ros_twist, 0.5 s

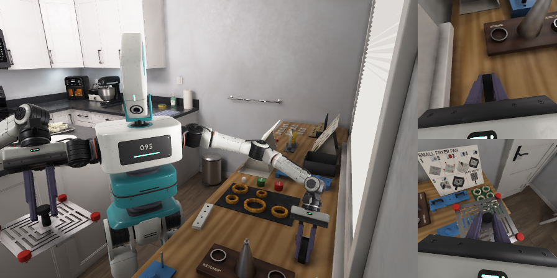R 457 -316 1217, 66 2 -75, 3 -100 0, 28. L 591 418 882, 33 -47 -82, -82 -58 0, 25. Base. Camera 1083 -203 1566, -85 43 -32, 46 89 0

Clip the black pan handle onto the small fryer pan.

right_twist: {linear: {x: 0.000, y: 0.000, z: 0.000}, angular: {x: 0.00, y: 0.00, z: 0.00}}
right_gripper: {position: 0.000}
left_twist: {linear: {x: -0.026, y: -0.042, z: 0.122}, angular: {x: -0.01, y: -0.01, z: -0.03}}
left_gripper: {position: 0.000}
cmd_vel: {linear: {x: 0.000, y: 0.000}, angular: {z: 0.000}}
